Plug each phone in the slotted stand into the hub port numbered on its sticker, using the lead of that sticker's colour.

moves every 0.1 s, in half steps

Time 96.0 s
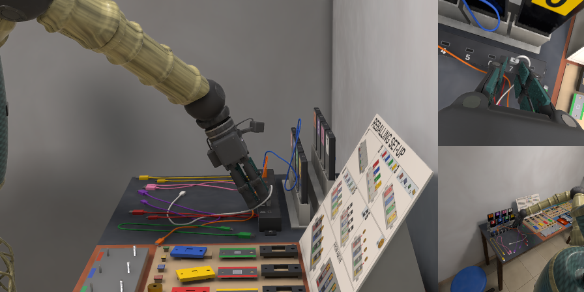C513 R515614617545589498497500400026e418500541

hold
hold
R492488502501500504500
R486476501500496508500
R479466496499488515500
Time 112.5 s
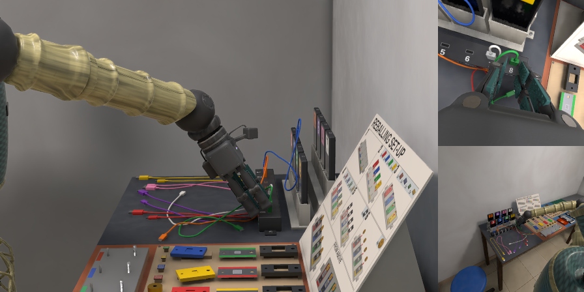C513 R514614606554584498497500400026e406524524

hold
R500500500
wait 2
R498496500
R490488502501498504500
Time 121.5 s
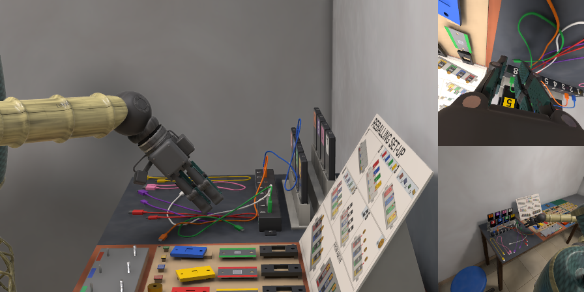C513 R489608596563577506491500600026e368550508

hold
hold
hold
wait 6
R498498502498500498500
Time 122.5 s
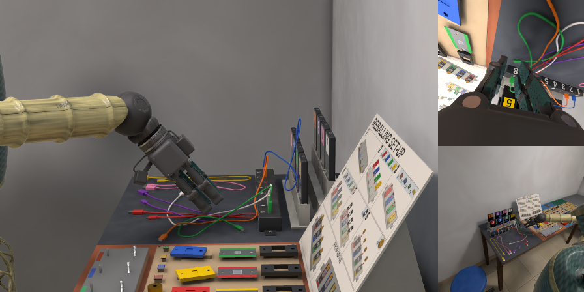C513 R489608596563577506491500600026e368550508

hold
R500498502500500500500
R500500500
hold
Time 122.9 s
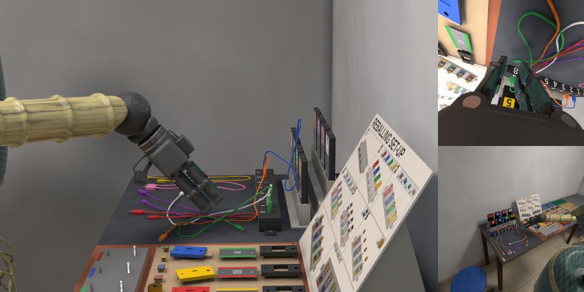C513 R489608596563577506491500600026e368550508

hold
hold
R500498502
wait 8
Re507476503
Re507476503
Re507476503
Re507476503
hold
R498498502500498500516
R494500501499488496500
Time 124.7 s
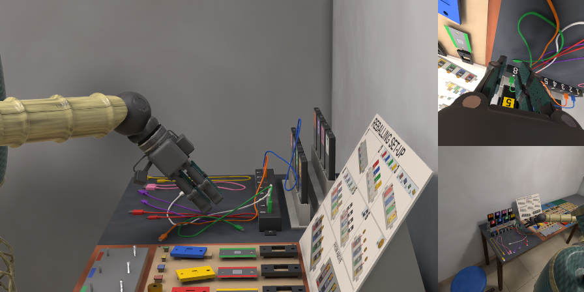C513 R489608597564577507489500599036e368550508

R490504500500474492500
R485506499504466489500
R485508497503462487500
R487508497503462487500
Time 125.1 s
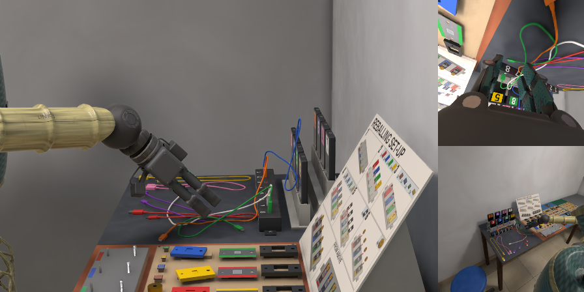C513 R487610596566571524464501593042e358550507

R487508497506464489500
R487508497506466491500e485408505
R487508497506468491500e536288527
R488506500507468493500e616140586
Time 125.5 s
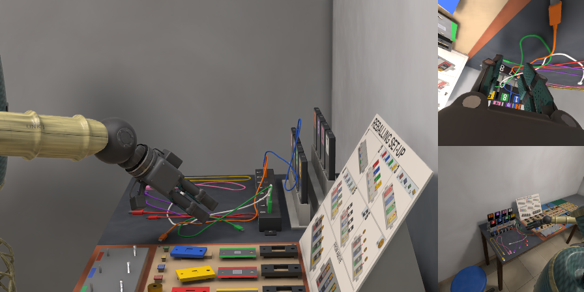C513 R485611594565567536451500587042e352545506

R489504504506466491500e633136599
R491506516506464491500e641164602
R498504529505462493500e649190600
Re653220597
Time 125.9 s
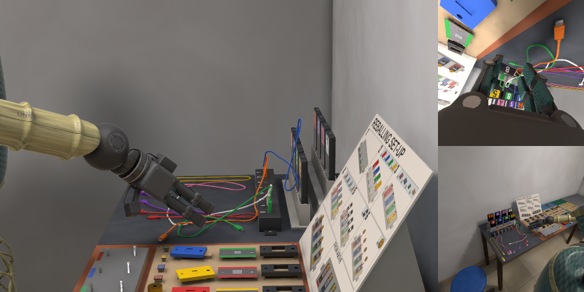C513 R483611587567565536453501588042e350529508

R499506555
R497510566504460499500
hold
R495514573
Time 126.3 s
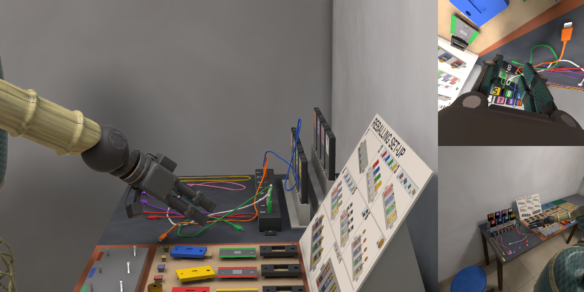C513 R484611586568563538449503586042e355513512

hold
hold
hold
hold
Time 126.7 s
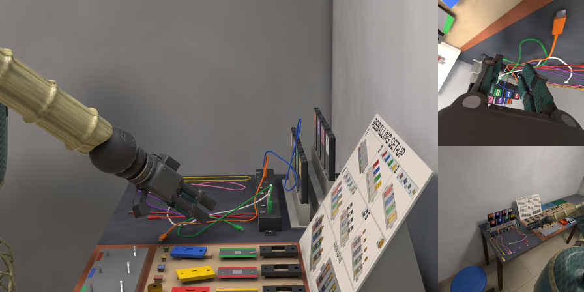C513 R483613595561563548438500579042e367500518

hold
hold
hold
hold
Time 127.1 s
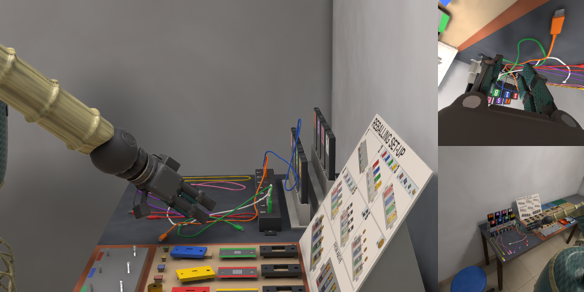C513 R483613595561563548438500579042e369498519

R502498502500506500500
R502498502500510500500
R505498503500516500500
R509498504500520500500
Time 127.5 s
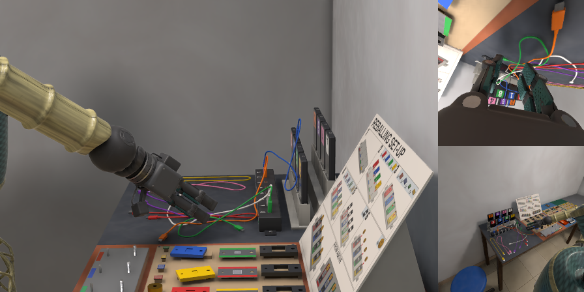C513 R484612595565563542446500584042e365506515

R509496506500522500500
R509496506500524500500
R511498506500528500500
R513498505500530498500
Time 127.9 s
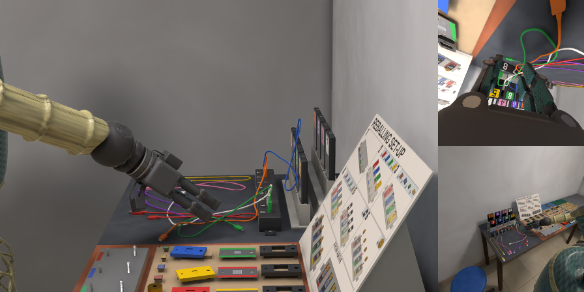C513 R487612596572563529463499593042e361522510

R516496507500534498500
R516494507500536500500
R516494509498538500500
R514496509498538500500
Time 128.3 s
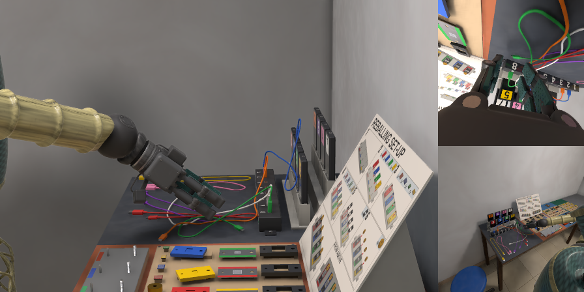C513 R490611597577563509488500599042e367534509

R516498507500538500500
R516498507500538500500
R516498507498538498500
R514498509498538498500
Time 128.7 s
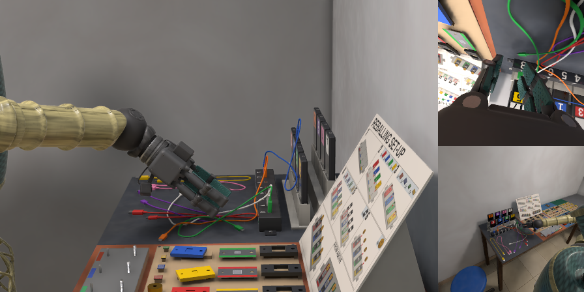C513 R494611598576563487517500599042e378546511

R514498509500538500500
R516498507500538500500
R516500507498536500500e568570531
R516502507498538500500e570566535
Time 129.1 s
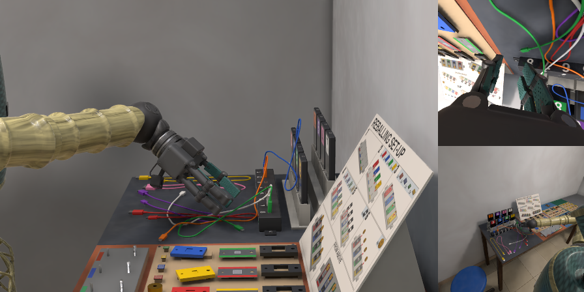C513 R497610600570563467543500590042e393559516

R514504507500538500500
R516500509500538500500e572542542
R514502507498538502500e570534543
R516502507498538500500e568528545
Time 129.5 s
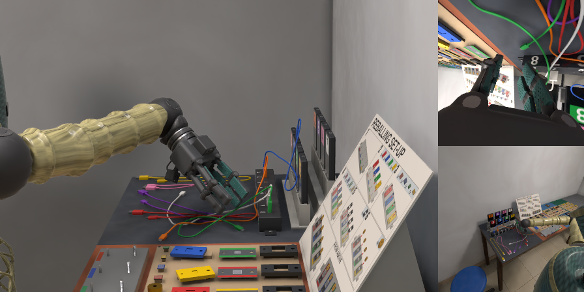C513 R500610601558563448567500574042e408569524

R516506509498536500500e566514544
R514506507500534500500e562500544
R512504508500532500500e553498538
R509506506500526500500e541496530
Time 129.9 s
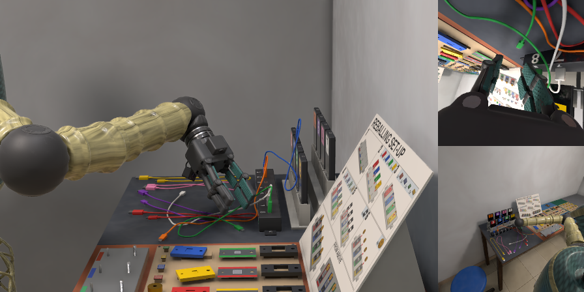C513 R504612603543563436583500556042e420570533

R507508505500518502500e528490519
R504504501500510500500e517488511
R502500502500504500500e509490506
R500500502500502500500
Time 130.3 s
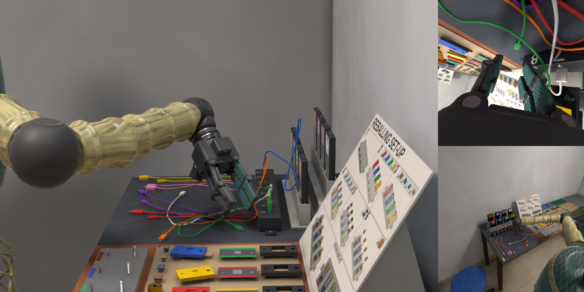C513 R505613603539563433587500550042e425568536

hold
hold
hold
hold
R498500502496498499478e502492500
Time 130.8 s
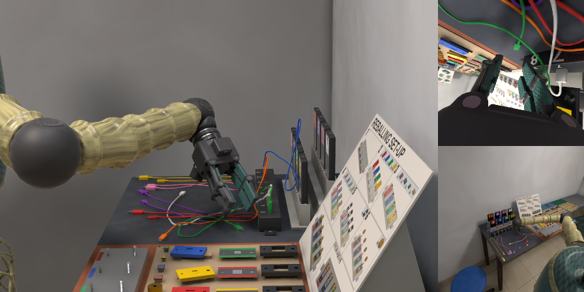C513 R505613603539563432587500550041e425568536

R496504503493498495500e507486505
R497510507488496492500e514474507
R496514509483494489500e521466514
R495520507482494490500e524468518
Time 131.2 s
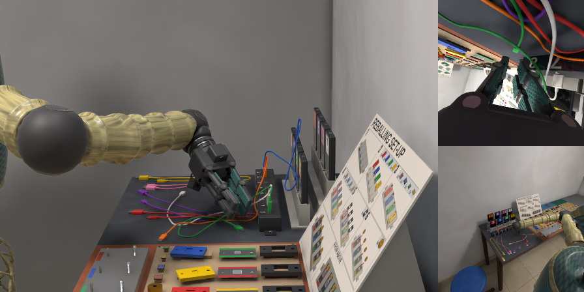C513 R504615604545553428585500553020e428563538

R495524505486496491500e522472516
R496522503493498495500e515486513
R498518502496500499500e509492506
R498512500e507490505
